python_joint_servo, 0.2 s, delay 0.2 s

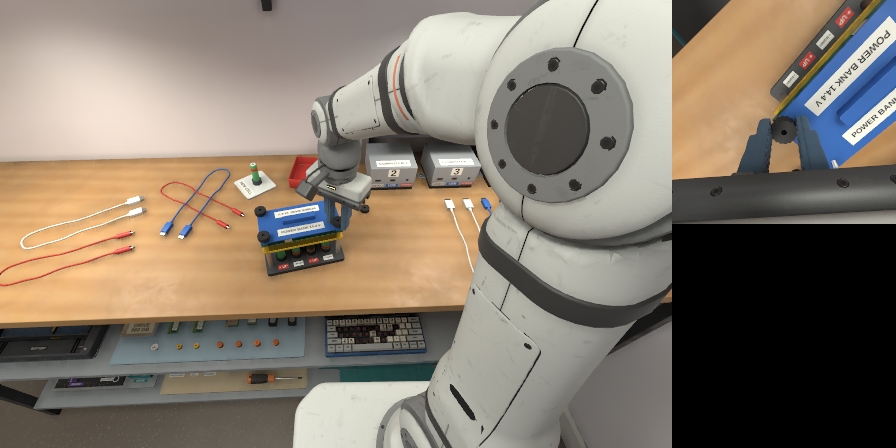R joints -21 4 120 0 56 -129, 429 139 120, 0 0 -100, 51 86 0, 23. Torso joints 372. Base. Camera 2 149 582, 67 -1 -74, -1 -100 0
arm.servo_j([-0.359, 0.074, 2.091, 0.002, 0.977, -2.244])
arm.gripper.move(0.023)
torso.move(0.372)
base.move(0.000, 0.000, 0.000)

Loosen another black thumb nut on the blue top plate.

arm.servo_j([-0.359, 0.073, 2.091, 0.000, 0.974, -2.536])
arm.gripper.move(0.038)
